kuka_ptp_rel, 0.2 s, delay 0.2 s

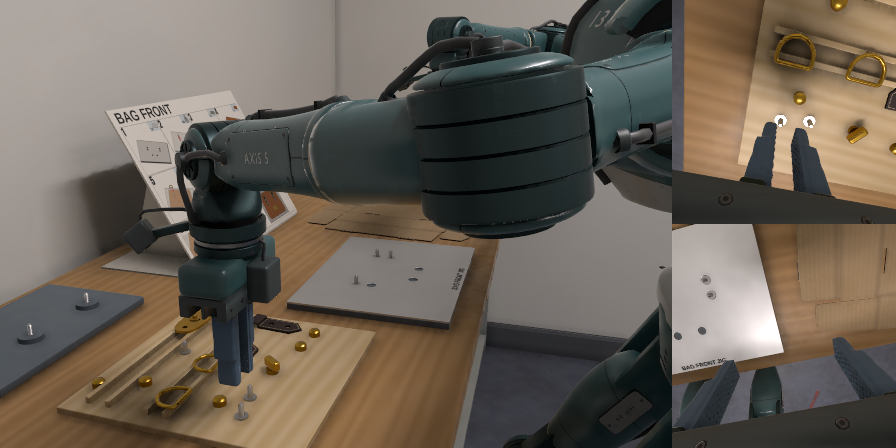R joints 92 72 -85 132 -85 95 -120, 331 -270 166, 0 0 -100, 0 -100 0, 92. L joints 82 64 -93 102 84 -81 38, 447 331 63, 0 0 -100, -1 -100 0, 16. Torso joints 367. Base. Camera 186 831 371, 29 -92 -28, -95 -30 -1

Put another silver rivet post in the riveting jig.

L: PTP_REL {A1 -0.04, A2 -0.32, A3 -0.11, A4 -0.35, A5 -0.14, A6 -0.20, A7 -0.02}
